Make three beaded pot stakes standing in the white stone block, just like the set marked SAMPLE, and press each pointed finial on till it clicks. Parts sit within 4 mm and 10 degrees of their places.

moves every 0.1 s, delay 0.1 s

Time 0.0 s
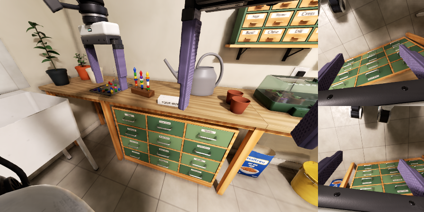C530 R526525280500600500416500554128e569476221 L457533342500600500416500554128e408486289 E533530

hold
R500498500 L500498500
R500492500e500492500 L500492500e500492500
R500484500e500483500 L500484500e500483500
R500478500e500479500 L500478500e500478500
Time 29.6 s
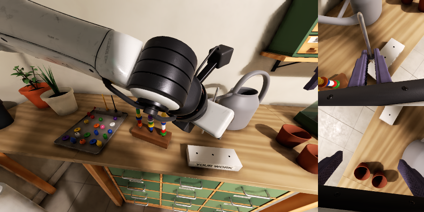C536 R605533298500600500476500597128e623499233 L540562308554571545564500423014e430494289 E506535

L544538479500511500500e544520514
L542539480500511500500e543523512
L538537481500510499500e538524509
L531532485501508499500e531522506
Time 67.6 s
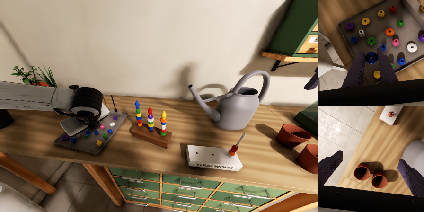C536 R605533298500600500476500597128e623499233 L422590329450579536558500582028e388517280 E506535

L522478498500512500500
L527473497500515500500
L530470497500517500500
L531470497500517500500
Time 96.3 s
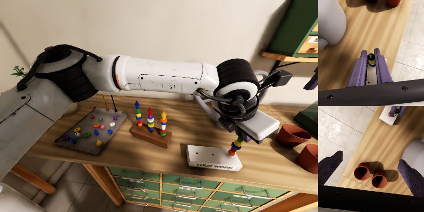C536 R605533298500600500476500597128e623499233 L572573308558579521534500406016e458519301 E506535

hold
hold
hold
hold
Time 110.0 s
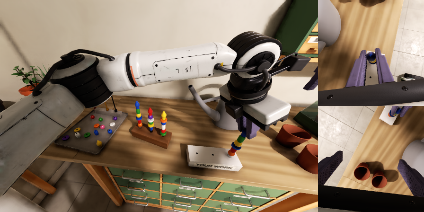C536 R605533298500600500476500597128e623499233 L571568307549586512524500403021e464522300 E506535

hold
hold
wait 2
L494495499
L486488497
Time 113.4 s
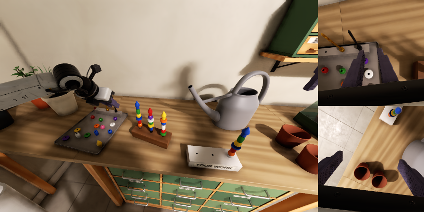C536 R605533298500600500476500597128e623500233 L440585367510580560599500484028e379538276 E506535

L483525508501493500500e497507497
L490515505501496500500
L495507502501498500500
hold
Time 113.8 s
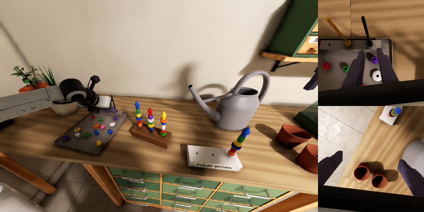C536 R605533298500600500476500597128e623499233 L433595370505579561600500492028e378541275 E506535

hold
hold
L501502508
L502505517
L503509523
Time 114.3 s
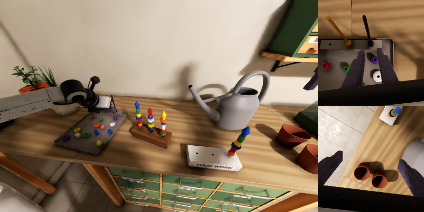C535 R605533298500600500476500597128e623499233 L433595372504578562600500493028e378542276 E506535

L503510524
L502510518
L501510509
L500506503
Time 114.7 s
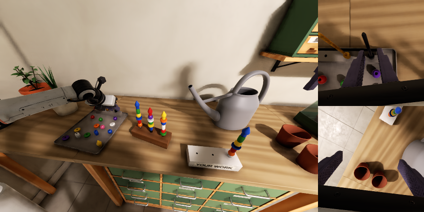C536 R605533298500600500476500597128e623499233 L434600381505579561600500492028e383544281 E506535

L500502501
hold
L500500500500500500472
hold
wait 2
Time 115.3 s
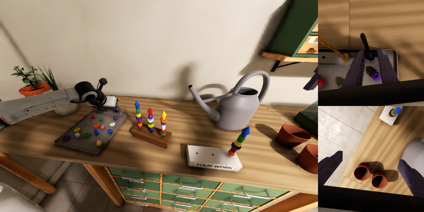C536 R605533298500600500476500597128e623499233 L434601382505579562600500493028e384544282 E506535

hold
hold
L500499500
L500493500
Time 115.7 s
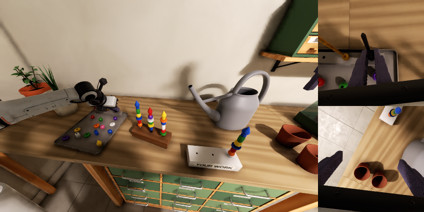C536 R605533298500600500476500597128e623499233 L434601382505579562600500493015e384544282 E506535

L500485500
L500481500
L500479500
L500475498
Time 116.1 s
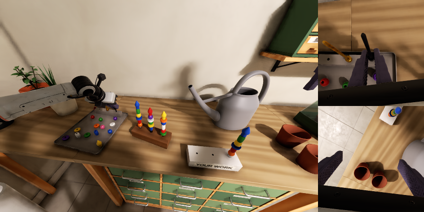C536 R605533298500600500476500597128e623499233 L434595382505579562600500493015e384543282 E506535

L500471496
L500475495e498488497
L500482496
L499491498
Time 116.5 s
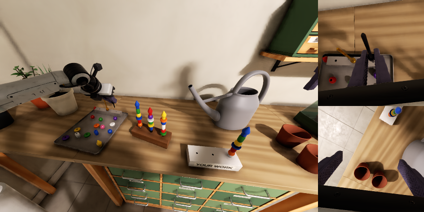C536 R606533298500600500476500597128e623499233 L434583380505578562600500493015e383538281 E506535

hold
hold
hold
L506494497500501500500
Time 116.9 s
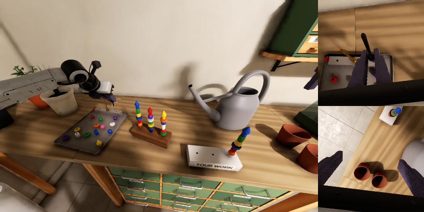C536 R605533298500600500476500597128e623499233 L434582380505579562600500493015e383537281 E506535

L514486494500502500500
L523477491500504500500
L530469487500506500500
L536462484500507500500
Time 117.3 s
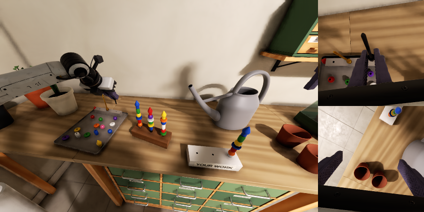C536 R605533298500600500476500597128e623499233 L441575377507579561599500488015e384535282 E506535

L540460482499507500500
L543461481499507500500
L546464480500508500500
L548468477500508500500e520479511
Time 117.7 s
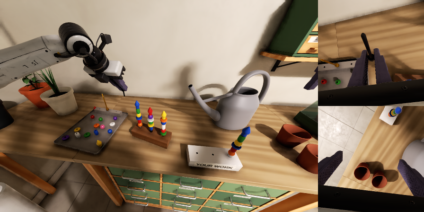C536 R605533298500600500476500597128e623499233 L460557369514579560597500477015e390528286 E506535

L550473475500508500500e523479511
L552480474500508500500e525483512
L554486473500508500500e527486512
L555491472500508499500e529486511
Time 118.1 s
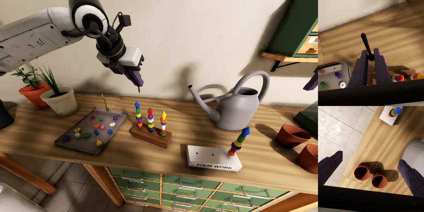C536 R605533298500600500476500597128e623499233 L482547357521579558594501466015e401520292 E506535

L555496471500508499500e531490511
L554499470500508500500e533492511
L554502469500508500500e534492510
L553507468500509500500e533494508
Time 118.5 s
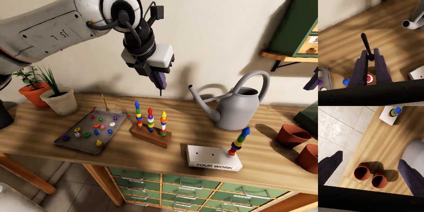C536 R605533298500600500476500597128e623499233 L506546344527579555589501455015e415515297 E506535

L550513466500510500500
L546519464500510499500
L543525463500510499500
L538531463499510500500
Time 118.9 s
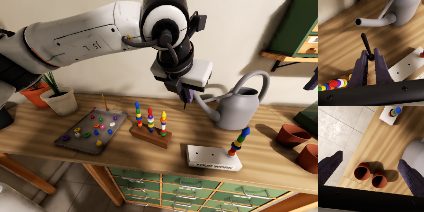C536 R605533298500600500476500597128e623499233 L528552329535579551582501442014e429513300 E506535

L534537465499510500500
L528545471500509499500
L521550477500507499500
L513548485500505500500
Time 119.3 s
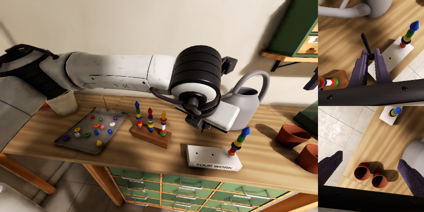C536 R605533298500600500476500597128e623499233 L542570315542579545573500432014e440519303 E506535

L507543492500504500500e506519504
L503532496499503500500
L500520499
L499509500500501500500
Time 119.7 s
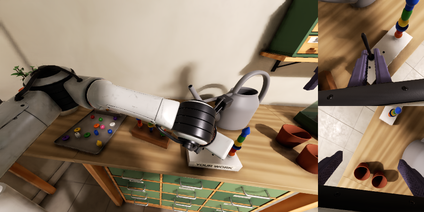C536 R605533298500600500476500597128e623499233 L545587311544579542569500428014e444528305 E506535

L500503500
hold
hold
L506500499
L512501498
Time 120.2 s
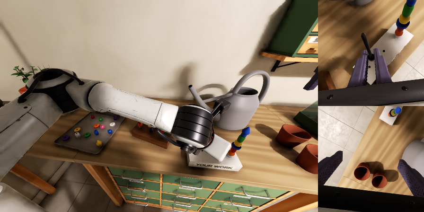C536 R605533298500600500476500597128e623499233 L545589311544579542569500428014e444530305 E506535

L518502497
L522502497
L519501497
L513501498
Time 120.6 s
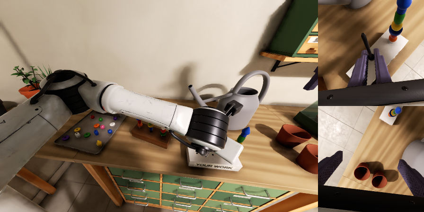C536 R605533298500600500476500597128e623499233 L552589310544579542569500428014e451530305 E506535

L506503499
L502505500
L500507500
L500508500
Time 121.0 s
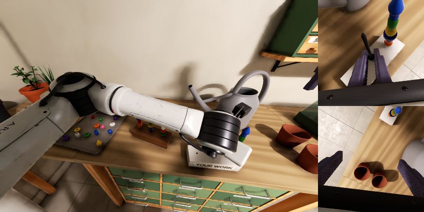C536 R605533298500600500476500597128e623499233 L556591310544579542569500428014e455532304 E506535

L500509500
L500510499
L500510500
L500511500
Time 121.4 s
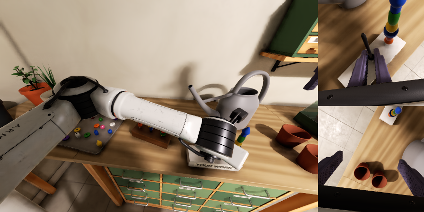C536 R605533298500600500476500597128e623499233 L556595310544579542569500428014e455534305 E506535

L500510500
L500508500500500500514
hold
hold
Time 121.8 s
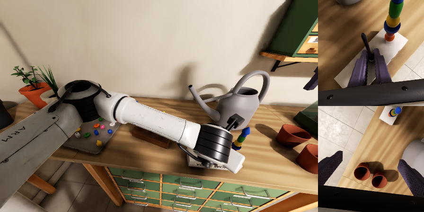C536 R605533298500600500476500597128e623499233 L556599310544579542569500428014e455536305 E506535

hold
hold
hold
hold
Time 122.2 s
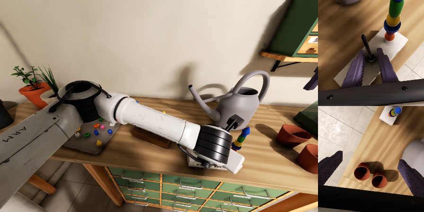C536 R605533298500600500476500597128e623499233 L556599310544579542569500428028e455536305 E506535

hold
hold
hold
hold
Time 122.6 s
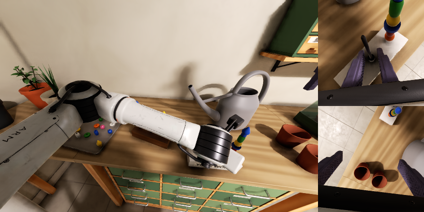C536 R605533298500600500476500597128e623499233 L556599310544579542569500428028e455536305 E506535

hold
L495495495
L489488490e494489500
L483481485
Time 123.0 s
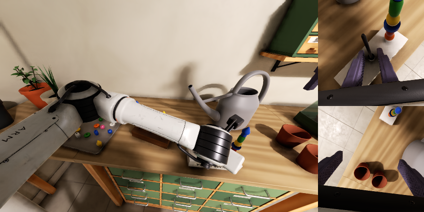C536 R605533298500600500476500597128e623499233 L555598309544579542569500427028e455536305 E506535

L479475483500499500500
L473469487500497500500
L466464495499496501500
L461461504499494501500
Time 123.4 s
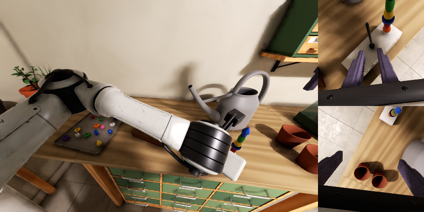C536 R605533298500600500476500597128e623499233 L546588303544579543570500429028e448529305 E506535

L458459512499491501500
L456459515499490502500e463477492
L454460516498491502500e460479489
L451464517498490502500e459484487
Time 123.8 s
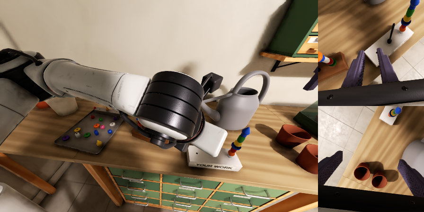C536 R605533298500600500476500597128e623499233 L528570306538580547578500437028e433519303 E506535

L448470518498490502500e458490486
L445477518499490501500
L443483519499490501500
L441490520498490502500
